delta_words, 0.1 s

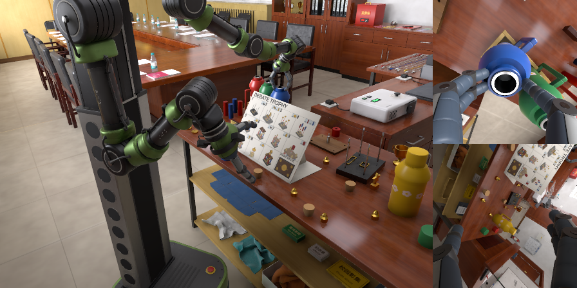R 68 418 754, 56 60 57, 3 -70 71, 126, tips 0 -75 146, 12 74 147, -12 74 147. L 318 550 1692, 0 100 0, -89 0 46, 48, tips 0 33 146, 12 -32 147, -12 -32 147. Base. Camera 776, -2 46 89, 100 5 0

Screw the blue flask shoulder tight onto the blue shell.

R right 0 L up 1 ccw 2 close 17t500500499i500506500m500505500 B500500500
